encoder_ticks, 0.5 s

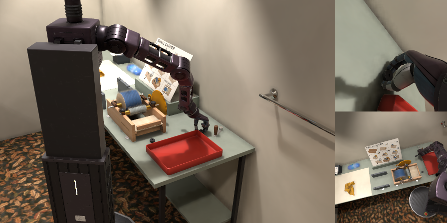R joints 31 61 -95 62 19 -37 118, 316 -540 17, -15 -9 -99, 55 -84 0, 30, tips 13 16 105, 20 60 106, 5 57 106, -8 33 55, -17 33 50. Torso joints 865. Base. Camera -1276 -477 963, 88 7 -47, 8 -100 1
2405,2747,971,2748,2261,1625,3394,30,13,16,105,20,60,106,5,57,106,-8,33,55,-17,33,50,865,0,0,2048

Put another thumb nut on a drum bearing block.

2402,2744,972,2743,2258,1627,3397,8,13,24,104,20,52,105,5,50,105,-8,33,55,-17,33,50,865,0,0,2048
